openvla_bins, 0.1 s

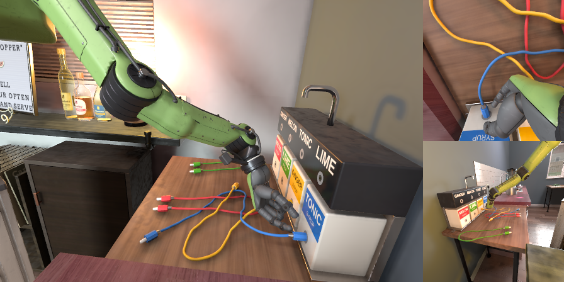R 176 178 486, 62 46 -63, -6 83 55, 19, tips 15 23 124, 15 71 126, 6 43 74, -10 40 65. Base. Camera 393, 5 -94 -34

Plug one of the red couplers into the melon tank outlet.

123 115 129 137 129 116 49 128 128 128 128 128 128 128 128 128 128 128 128 128 128 128
